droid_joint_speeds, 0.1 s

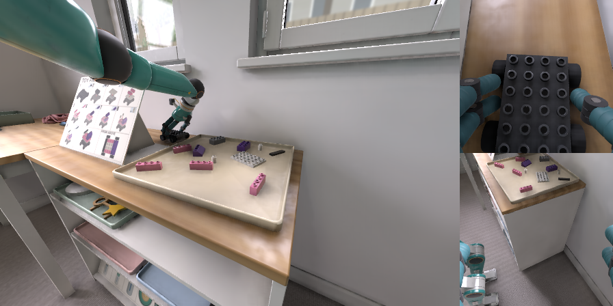R joints 17 68 44 118 128 -89 49, 364 -303 294, 22 82 -52, 97 -23 5, 126, tips 0 -75 146, 12 74 147, -12 74 147. L joints 75 66 -49 42 -137 82 4, 559 687 34, -9 62 -78, 99 13 -1, 67, tips 0 42 146, 12 -42 147, -12 -42 147. Torso joints 405. Base. Head 38 22. Camera 172 57 210, 73 57 -37, 62 -79 0

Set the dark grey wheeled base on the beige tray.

[0.00, 0.00, 0.00, 0.00, 0.00, 0.00, 0.00, 0.00, 0.000, 0.000, 0.000, 0.000, 0.000, 0.000, 0.000, 0.000, 0.000, 0.00, 0.00, 0.00, 0.00, 0.00, 0.00, 0.00, 0.64, 0.000, -0.021, 0.001, 0.000, 0.017, 0.000, 0.000, 0.017, 0.000, 0.000, 0.000, 0.000, 0.00, 0.00, 0.00]
